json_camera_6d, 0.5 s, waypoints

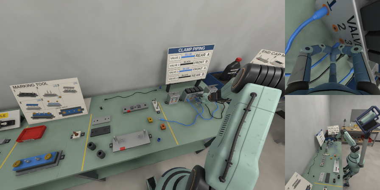R 491 49 849, -11 18 98, 75 -63 20, 1, tips 0 -10 134, 4 3 130, -9 7 134. Base. Head -15 45. Camera 673, 0 -71 -71
{"arm": {"position": [0.491, 0.049, 0.849], "rotation": [-0.655, -0.753, 0.058, 0.747, -0.634, 0.201], "gripper": 0.001, "thumb": [0.000, -0.010, 0.134], "index": [0.004, 0.003, 0.130], "middle": [-0.009, 0.007, 0.134]}, "base": [0.000, 0.000, 0.000], "head": [-0.260, 0.785]}

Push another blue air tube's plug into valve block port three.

{"arm": {"position": [0.487, 0.038, 0.855], "rotation": [-0.641, -0.766, -0.048, 0.755, -0.640, 0.144], "gripper": 0.000, "thumb": [0.000, 0.002, 0.125], "index": [-0.005, -0.002, 0.123], "middle": [0.006, -0.003, 0.121]}, "base": [0.000, 0.000, 0.000], "head": [-0.260, 0.785]}
